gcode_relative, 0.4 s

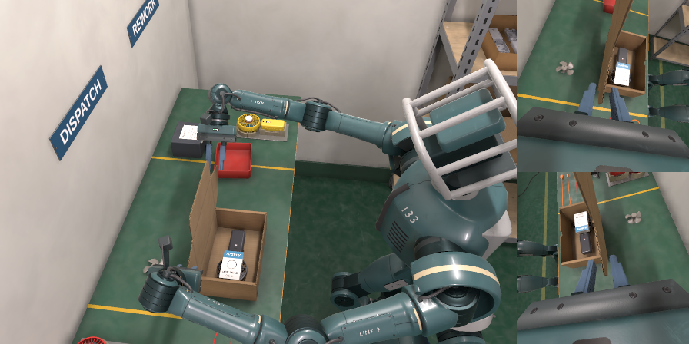R 616 -187 221, 0 66 -75, 100 0 0, 26. L 621 166 218, -1 -67 -74, -100 3 -1, 26. Base. Camera 389 685 1120, 8 -69 -72, -99 -11 0

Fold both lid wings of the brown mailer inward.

T1 G91 G1 X-0.2 Y16.4 Z-19.1 A0.0 B-0.5 C-0.3 S21.7
T2 G91 G1 X-1.1 Y-15.2 Z-16.8 A0.1 B0.0 C0.3 S20.2
